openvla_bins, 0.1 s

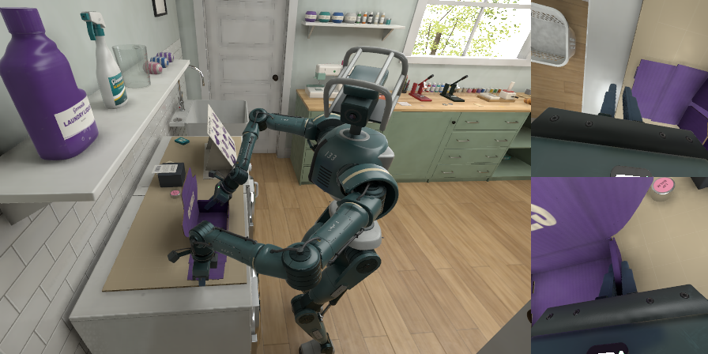R -254 126 1188, -70 63 35, -7 -54 84, 9. L -205 334 878, -13 83 55, -8 -56 83, 13. Base. Camera 1671, 4 -83 -55

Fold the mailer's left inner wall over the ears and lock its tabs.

128 128 128 128 128 128 0 128 132 131 128 128 128 30 128 128 128
